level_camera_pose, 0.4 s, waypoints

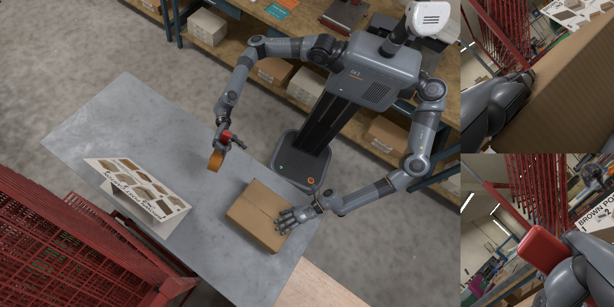R 74 958 441, 62 10 -78, -78 -7 -63, 24, tips 17 -7 123, 24 34 75, 6 32 75, -12 29 72. L 351 1247 242, -38 90 -21, 79 43 43, 27, tips 53 -105 74, 33 -143 97, 6 -153 101, -22 -144 97. Base. Camera 1299, 6 91 42, 100 -7 0
R518740360562510422422493437024t500500500i500500500m500500500r500500500 L588812311462590479579543543027t500500500i500500500m500500500r500500500 B500500500

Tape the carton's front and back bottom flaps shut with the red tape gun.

R510737357549497413413501451024i500501497m500502497r500501496 L588814311466592481581539544011t499499501i499505505m499506507r500502503
